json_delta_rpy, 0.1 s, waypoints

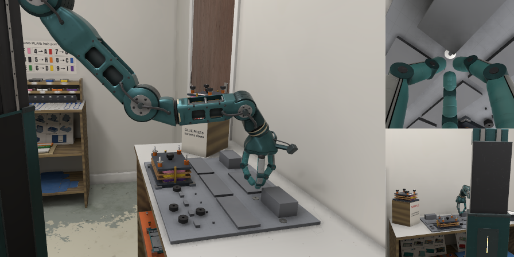R 623 141 64, 0 0 -100, -82 -57 0, 11, tips 0 -14 152, 12 7 152, -12 7 152. Base. Camera 567 -718 425, -16 96 -24, 98 17 3

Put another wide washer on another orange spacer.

{"arm": {"position": {"x": 0.4, "y": -0.5, "z": -0.9}, "grip": 0.11, "thumb": {"thumb_x": 0.0, "thumb_y": -2.7, "thumb_z": -0.2}, "index": {"index_x": 3.4, "index_y": 1.6, "index_z": -0.3}, "middle": {"middle_x": -2.4, "middle_y": 1.6, "middle_z": -0.2}}}
